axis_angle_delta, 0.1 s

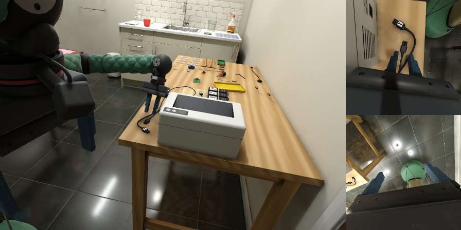R 636 83 282, 0 0 -100, 0 -100 0, 110. L 478 643 47, 0 -44 -90, -100 -2 1, 27. Base. Camera 841 -38 493, -30 81 -51, 91 40 9

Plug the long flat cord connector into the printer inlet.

right position: 0.0 0.0 0.0
left position: 0.0 -0.3 -0.6; rotation: 0.68 -0.14 0.72 0.2
base: 0.0 0.0 0.0
